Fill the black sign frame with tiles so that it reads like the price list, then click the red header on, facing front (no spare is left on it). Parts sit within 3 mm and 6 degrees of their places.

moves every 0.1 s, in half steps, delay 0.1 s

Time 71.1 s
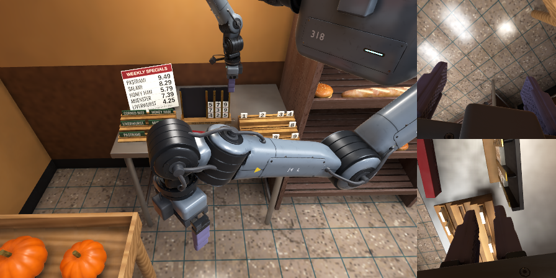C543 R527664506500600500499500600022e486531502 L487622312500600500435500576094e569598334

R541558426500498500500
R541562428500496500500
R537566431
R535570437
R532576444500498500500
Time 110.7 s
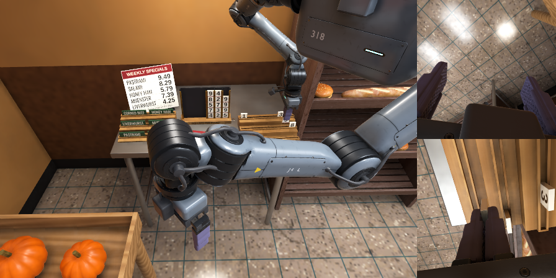C543 R588686484501600500496500600007e535578518 L487622312500600500435500576094e569598334

R421454537500502500500
R420454538
R421454540500502500500
R421454540
R420454538
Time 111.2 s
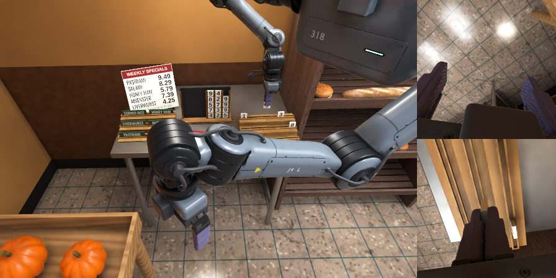C543 R565673495501600500498500600007e512559518 L487622312500600500435500576094e569598334

R418456537498502501500
R420458538
R419460541
R416460541500502500500
R416462541
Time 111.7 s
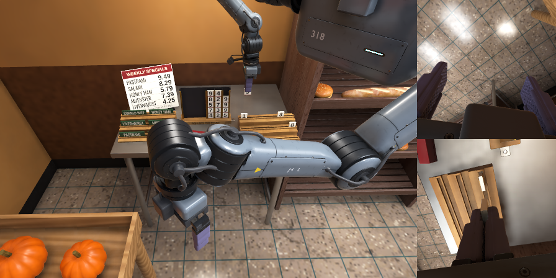C543 R543661506500600499499501600007e492539508 L487622312500600500435500576094e569598334

R415468542
R416476541
R432496532
R455514523
R479514512503500501500
